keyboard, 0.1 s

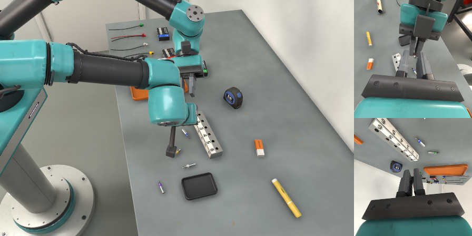R 47 617 501, 28 82 49, -96 26 12, 8. L 49 561 558, 1 45 -89, -96 25 12, 20. Camera 759, 3 77 63, 100 -4 0

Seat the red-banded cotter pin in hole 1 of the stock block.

R> x8 L> a2 f3 s3
